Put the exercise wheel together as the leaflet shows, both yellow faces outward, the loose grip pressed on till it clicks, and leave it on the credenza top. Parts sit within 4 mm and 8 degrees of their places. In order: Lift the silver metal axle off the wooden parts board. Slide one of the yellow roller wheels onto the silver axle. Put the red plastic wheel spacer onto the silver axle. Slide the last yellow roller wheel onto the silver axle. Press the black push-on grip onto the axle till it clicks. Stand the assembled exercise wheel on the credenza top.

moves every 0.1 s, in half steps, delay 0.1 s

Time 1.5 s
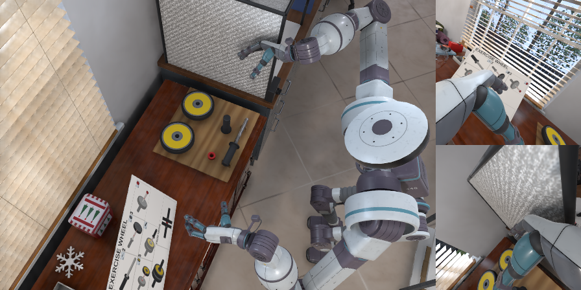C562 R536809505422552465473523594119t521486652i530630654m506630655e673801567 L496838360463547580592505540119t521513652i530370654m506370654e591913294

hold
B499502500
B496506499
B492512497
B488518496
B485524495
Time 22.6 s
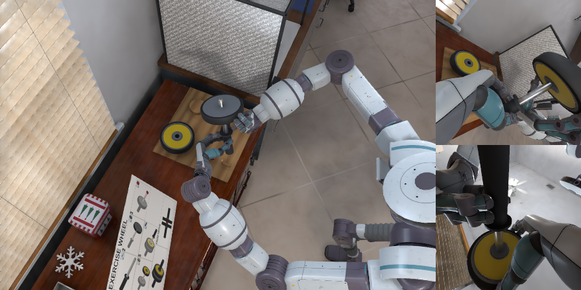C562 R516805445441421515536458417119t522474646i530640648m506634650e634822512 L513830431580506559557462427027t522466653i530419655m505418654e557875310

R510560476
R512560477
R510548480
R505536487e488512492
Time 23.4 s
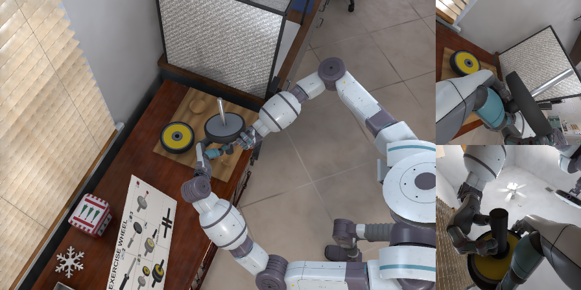C562 R519823438441420514537458417119t522474646i530640648m506634650e630829510 L513830431580506559557462427027t522466653i530418655m505418654e558875310

hold
hold
R500500500t501523506i498474507m502492501
Rt500507502i499492503m501497500
Rt500499500i500501500m500501500
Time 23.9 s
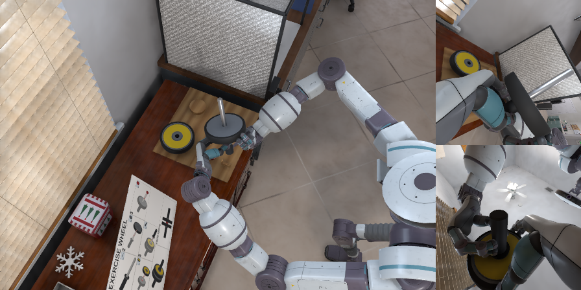C562 R519823438441420514537459417119t522474646i530641648m506635650e630829510 L513830431580506559557462427027t522466653i530419655m505418654e558875310

hold
Rt499498499i500499500m500500499
Rt499499499i500499500m500500499
Rt499498497i500501498m500503497
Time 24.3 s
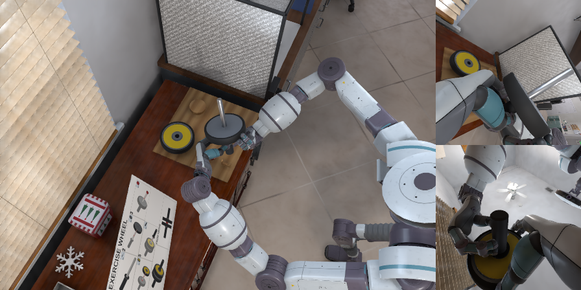C562 R519823438441420514537459417119t522472645i530643647m505637649e630829510 L513830431580506559557462427027t522466653i530418655m505418654e558875310

Rt499494494i500505494m500509493
Rt503490492i499509491m500513491
Rt500492493i499510491m500513492
Rt501497497i500506495
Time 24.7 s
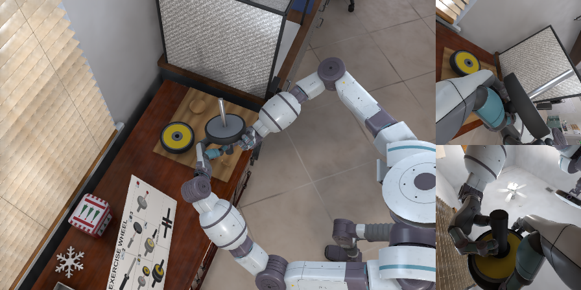C562 R519823438441420514537459417119t521464638i530649639m505647642e630829510 L513830431580506559557463427027t522466653i530419655m505418654e558875310

Rt499500500i500502499
R504500502
R515498506
R531498514
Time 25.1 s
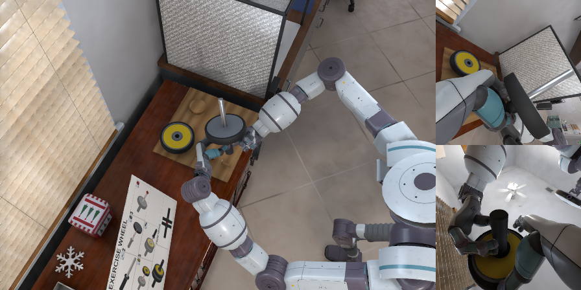C562 R520823439441420514537459417119t521462637i530653637m505653639e631829510 L513830431580506559557463427027t522466653i530419655m505418654e558875310

R552496525
R568496531
R560496527500500500500
R544498520
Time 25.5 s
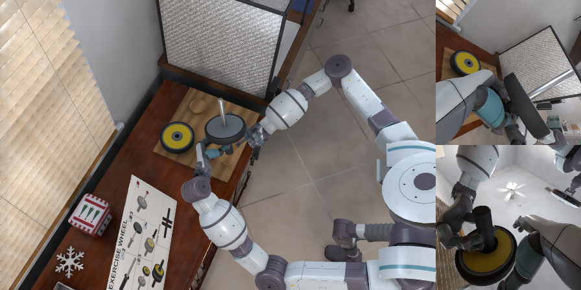C562 R531822444441420514536458417119t521462637i530653637m505653639e643828515 L513830431580506559557463427027t522466653i530419655m505418654e558875310

R521500511
hold
hold
hold
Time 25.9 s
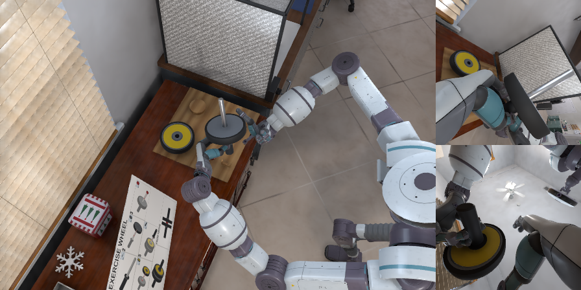C562 R534822446441420514536458417119t521462637i530653637m505653639e646828516 L513830430580506559557463427027t522466653i530419655m505418654e558875310

R501498498
Rt500502502i498497504m500492502e496496498
Rt501509507i496490509m500456504
Rt501516512i493482513m501418483
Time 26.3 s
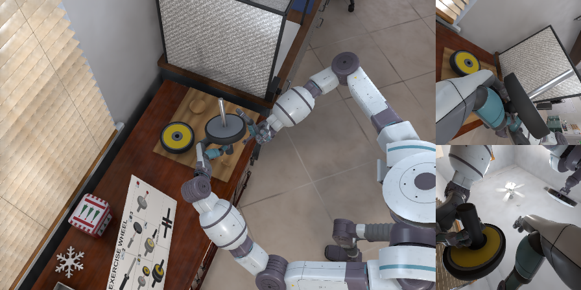C562 R535822446441420514536458417119t521465639i528650641m505639642e646827516 L513830431580506559557463427027t522466653i530419655m505418654e558874310

Rt501520512i494482511m503419462
Rt500516508i496485507m503449457
Rm502482473
hold
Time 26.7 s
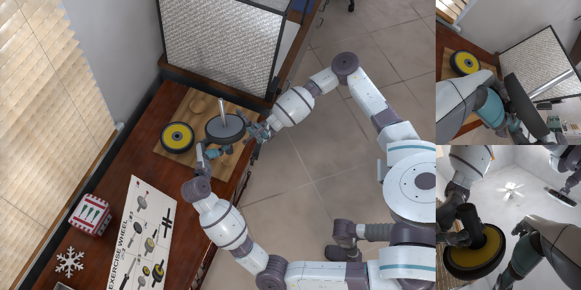C562 R535822445441420514536458417087t522486652i522630652m508556599e645827516 L513830431580506559557463427027t522466653i530419655m505418654e558875310

Rm500498493
Rt500502500i500491502
R502500501496500495500t500505501i500488502 L497504496502498501500
R503500499492498489500t500508501i500486501 L496510491501494503500
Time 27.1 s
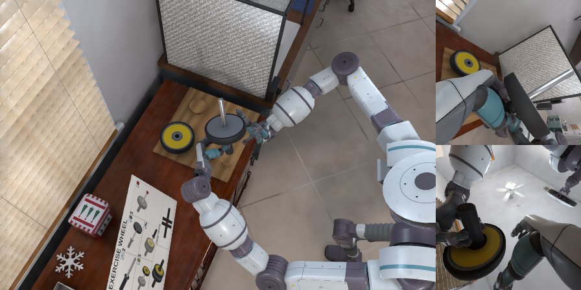C562 R535822446440421515536457417079t522489652i522622654m508555593e646827516 L513830430580506560557463427027t522466653i530419655m505418654e558875310

R504498497487498482500t500509501i500488500 L492520485504490505500e505518464
R506498497482496475500t500510500i500489500 L490524481506486505500e505520446
R506498497479496471500t500510500i500490500e527492509 L485534477506482505500e512528447
R504500497477496470500t499511500i499490500 L485534477506482505500
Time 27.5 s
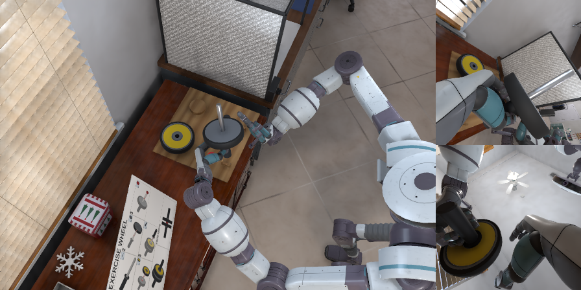C562 R535822445428434522529442424059t522501653i522607654m508555593e651827518 L511836427574507567565467432027t522466653i530419655m505418654e560879301

R501502498478498468500t500511500i500489500 L485534477508482506500
R499506497478498468500t500512500i500489500 L487536477508482506500
R496506498477498470500t500511500i500495500 L485536477506482505500
R494506499475496469500t500511500i500496500 L485536477506482505500
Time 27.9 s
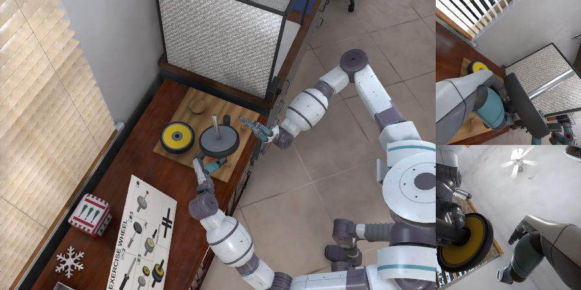C562 R533824445414459531514424437038t521516653i522595654m508554593e656826519 L506844422563507577576474440027t522466653i530419655m505418654e565888294

R491508500476496467500t500502500i500497500e520486506 L485536477508482506500
R491510500478498468500t501512499i502483498m501500497 L485538477507482508500
R488512501478500468500t499500500i500499500m501500500 L485536477507482508500
R486514502476500467500t500503500i500502500m500500501 L485534477506482505500
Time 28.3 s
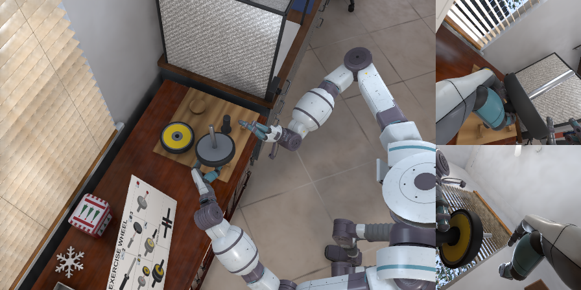C562 R531828446407485535495413451027t521523653i522587654m509554592e659824520 L503852418552506585585481450027t521466653i530419655m505418654e572896289

R483516502475500469500i499507501 L487536477506484505500
R484516501477500470500 L487536477508484506500
R481520502478500468500t500501500 L488536480508482506500
R480520503476500467500e498484499 L488536480506482505500
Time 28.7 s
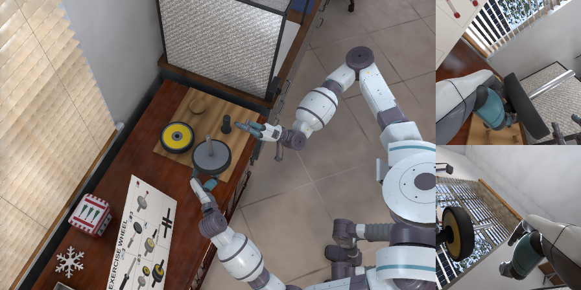C562 R527833446407512535475409466030t522523653i522592655m508554593e659823520 L499860414541504591591487460027t521466653i530419655m505418654e579903285

R478522504475500469500e492482498 L488534480506482505500
R478522504475500469500e492484498 L488534480508482506500
R476526503476502467500e489486499 L490536481508482506500
R475524505476502467500e489482499 L490532484506482505500
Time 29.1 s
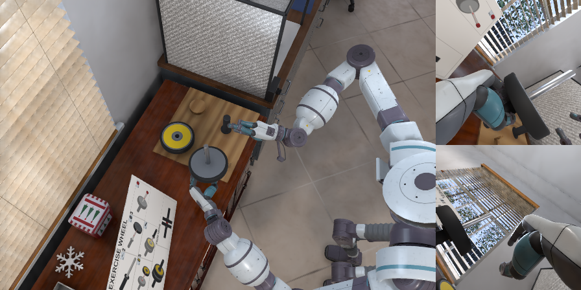C562 R522840447413538531455413481029t521524653i522592655m508554593e658819520 L496867410528501596596493472027t521466653i530419655m505418654e587910283

R475528505475502469500 L490532484505482507500t505462485m502513495
R474528507475502469500 L490530484507482508500
R474530507475502469500 L492532485508482506500
R472530506475502469500 L493530487506484505500
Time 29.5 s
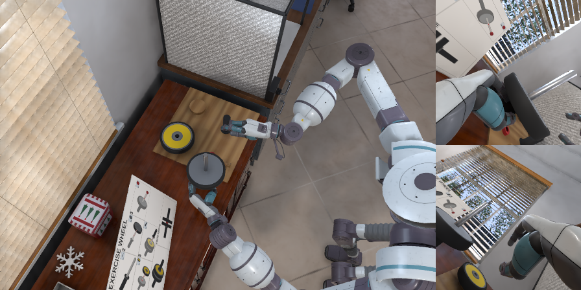C562 R517847448424561523437423497029t521524653i522592655m508554593e655817519 L493874407516498599599499484027t521466653i530419655m507418654e595915283

R472534506475502469500 L494526490504486505500
R472534506475502469500e477482493 L495520493504488505500
R473534509474504471500e477478493 L500518496e516510499
R476536508474504471500e477480493 L501512498e505506496
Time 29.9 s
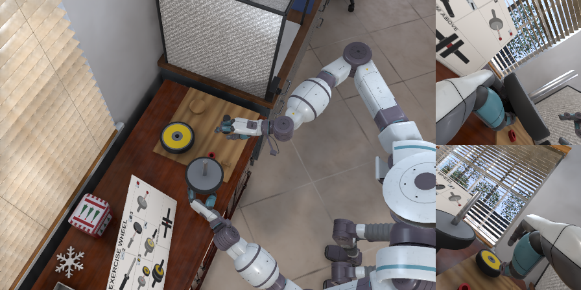C562 R511856449440579512422439511029t521524653i522592655m508554593e650813518 L492878405509496599600502491027t521466653i530419655m507418654e600918284

R477540506474502471500e477486493 L500512500e502506496
R476538508474502471500 L499506502e503500499
R476540508474504471500 L502506501e503500499
R478540507474504471500 Le503502499
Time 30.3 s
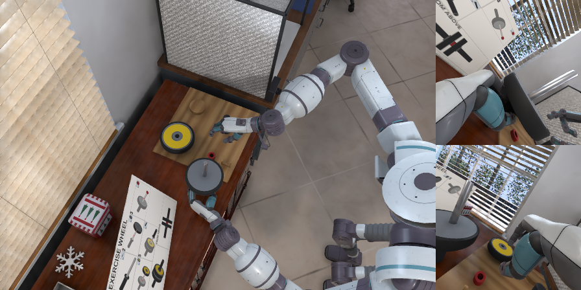C562 R508864450456590500412457521029t521524653i522592655m508554593e645810516 L492880405510496599600502491027t521466653i530419655m507418654e600919284

R478542507474504473500 L500504500
R480542508472504472500
R483544507472504472500 L500502500
R486544506474502473500
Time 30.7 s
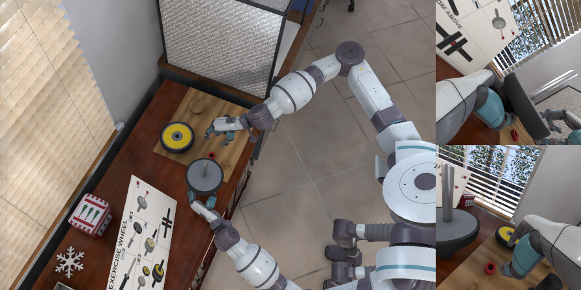C562 R504873450474595482407480530029t521524653i522592655m508554593e639809514 L492880405510496599600502491027t522466653i530419655m507418654e600919284

R487546507473502475500
R491542509474504477500e480500492 Lt506462485
R493532505480504483500
R495518502486502488500
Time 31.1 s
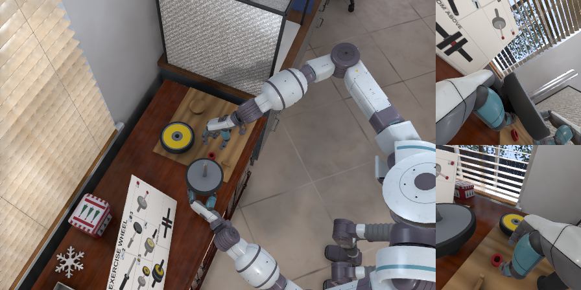C562 R503881451489593466406501534029t521524653i522592655m508554593e635810513 L492880405510496599600502491027t522466653i531419655m507418654e601919284

hold
hold
R500500500
hold
hold
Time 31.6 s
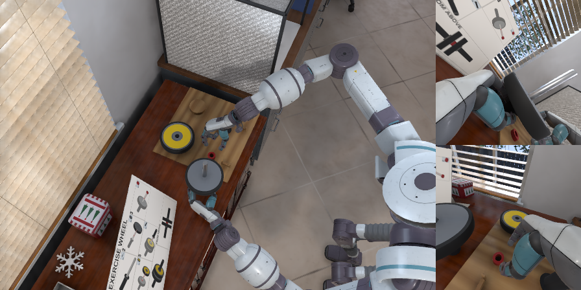C562 R503882451491593463406505534029t521524653i522592655m508554593e634810512 L492880405510496599600502491027t522466653i531419655m507418654e601919284

hold
hold
R500502500
hold
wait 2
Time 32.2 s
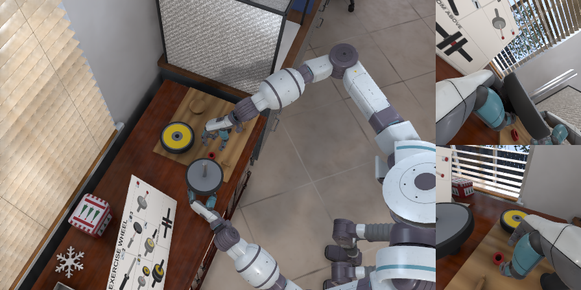C562 R503883451491593463406505534029t521524653i522592655m508554593e634810512 L492880405510496599600502490027t522466653i531419655m507418654e600919284

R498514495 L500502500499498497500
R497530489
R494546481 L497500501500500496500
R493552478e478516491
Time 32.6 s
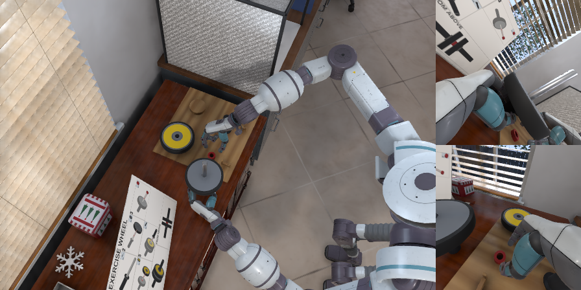C562 R502889448492593463406505534029t521524653i522592655m508554593e632812511 L492880405509496600600500491027t522466653i531419655m507418654e601919284

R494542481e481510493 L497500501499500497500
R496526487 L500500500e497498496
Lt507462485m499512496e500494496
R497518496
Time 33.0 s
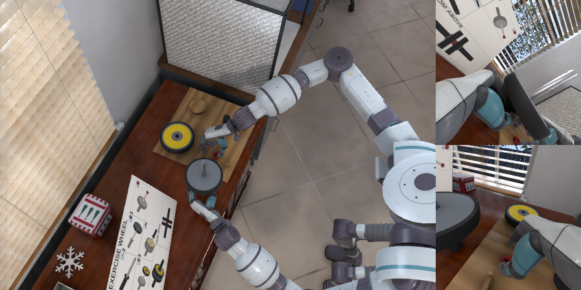C562 R501892446492592463406505533028t522524653i522592655m508554593e629813510 L492880405509497600600499491027t522466653i530419655m507418654e600919284

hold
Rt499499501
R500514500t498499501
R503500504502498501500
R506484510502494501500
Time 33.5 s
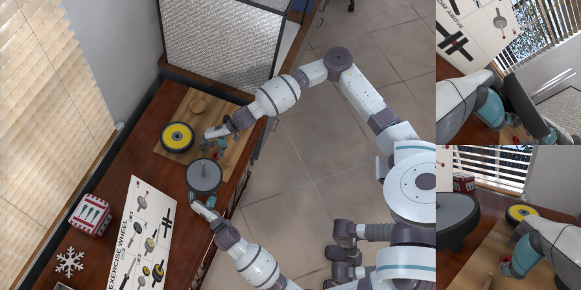C562 R501892446493592463406506533028t522524653i522592655m508554593e630812510 L492880405509497600600499491027t523466653i530419655m506418654e600919284

R517468520501486503500
R527462525501478503500
R527484514500480500500t501500500
R516514495500488500500
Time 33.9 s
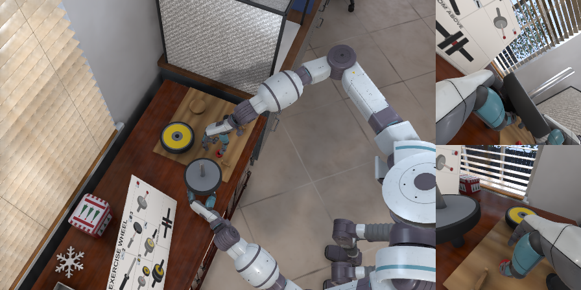C562 R506886450496593463402505521030t521523654i522592655m508554593e636811513 L492880406509497600600499491027t523466653i530419655m506418654e600919284

R505536482498494499500
R498540478
R495530484
R497518489
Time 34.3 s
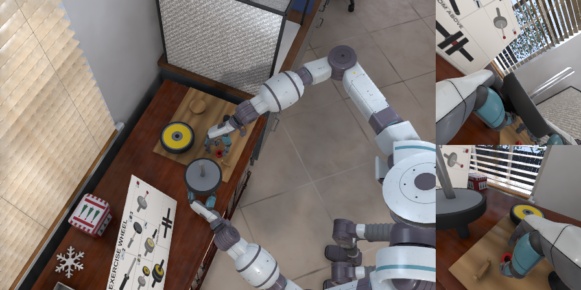C562 R506893446498593462402505518030t522523654i522592655m508554593e633814512 L492880405509497600600499491027t523466653i530419655m506419654e600919284

R500508496
hold
Ri500501500 Lt505462485
hold
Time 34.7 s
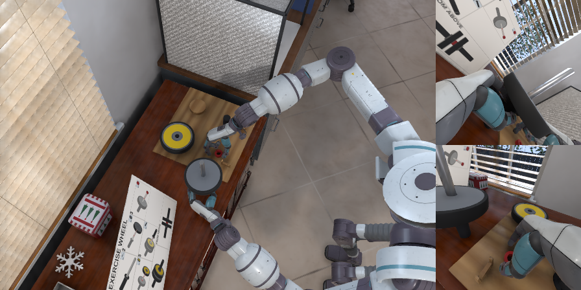C562 R506894446497593462402504519029t522523654i522592654m508554593e633814512 L492880405509497600600499491027t523466653i530419655m506419654e600919284

R500504500
R500490504
R502474513i499501501e512482504 L500500500499500502500
R511458531 L502500501498500504500e499500497
R519458541i500499500 L504500502497500505500e499502497
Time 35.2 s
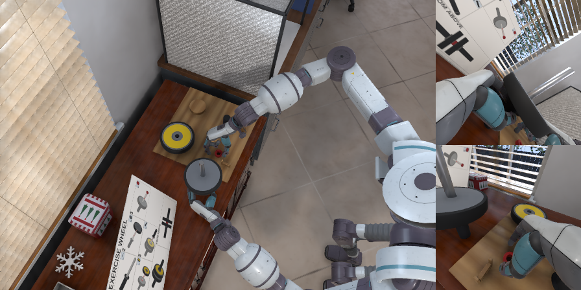C562 R507889448497593462402505518030t522523654i521593655m508554593e636812513 L492880405509497600600500491027t523466653i530419655m506419654e600918284

R520488531 Le498506499
R508510506500500500500
R502538488 L500500500
R496540478e483504493
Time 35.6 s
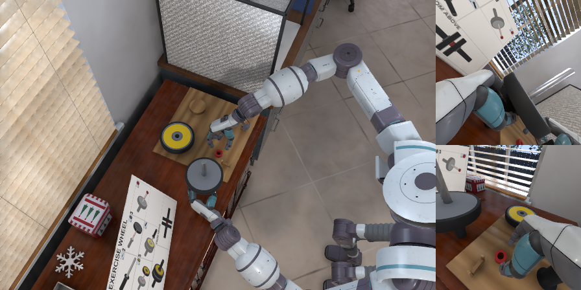C562 R509890451498593462402505519030t522523654i522592655m508554593e639813514 L492880406509498600600502491027t523466653i530419655m506419654e600919283

R496530482
R498516490
R500508496
hold
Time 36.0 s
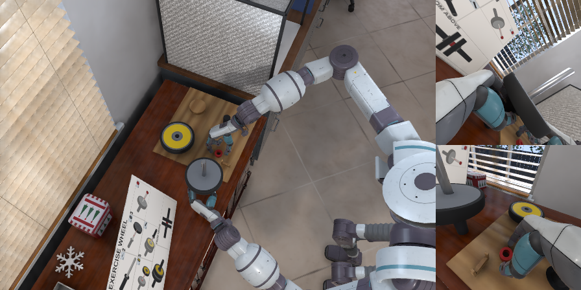C562 R509894449497593462402505519030t522523654i522592655m508554593e637814513 L492880406509498600600502491027t523466653i530419655m506418654e600919283

hold
R501508498t500505499i500497500
Rt500506499i501496500
hold
